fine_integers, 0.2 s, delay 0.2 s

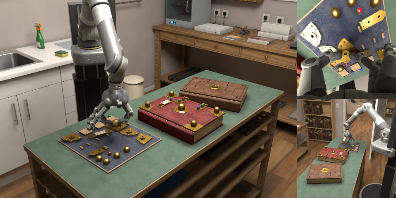R 652 11 947, 0 -7 -100, -8 -99 7, 18, tips 0 -24 158, 30 114 166, 0 17 161, -30 111 168. Base. Camera 1832 -204 1616, -87 27 -42, 30 95 0
65211,1136,94730,30703,-1165,31,1762,0,-2424,15834,3034,11355,16594,0,1668,16066,-3034,11051,16793,0,0,0

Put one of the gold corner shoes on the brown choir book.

60059,9079,97147,30826,-1166,7,277,0,-1524,15434,3034,10540,17130,0,268,15271,-3034,10355,17198,-1,0,0
